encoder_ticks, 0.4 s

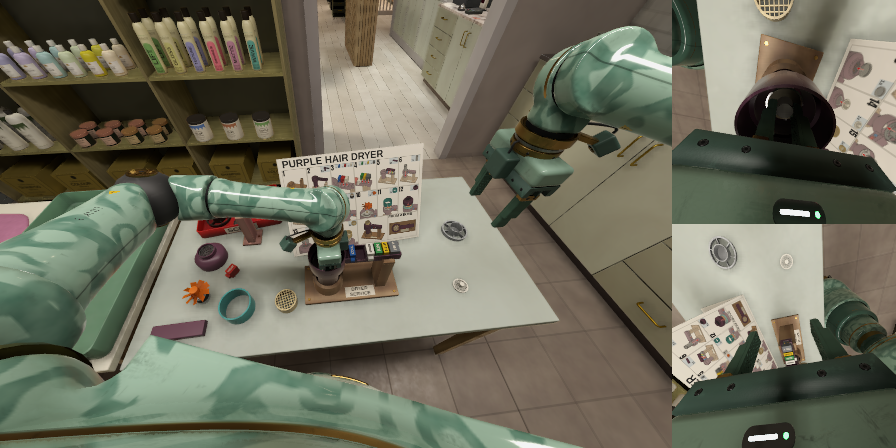R joints 100 44 -88 104 134 -116 -10, 460 -203 335, -1 1 -100, -95 -32 0, 70. L joints 71 29 -91 108 97 -101 40, 387 90 128, 1 -1 -100, 95 32 0, 20. Torso joints 392. Base. Head 12 52. Camera 121 16 642, 60 13 -79, 21 -98 0
3183,2550,1051,3227,3578,724,1933,70,2856,2382,1008,3278,3153,904,2505,20,392,0,0,2048,2185,2640

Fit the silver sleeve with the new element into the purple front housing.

3183,2549,1051,3226,3578,724,1933,70,2854,2383,1008,3276,3152,906,2501,35,392,0,0,2048,2184,2640
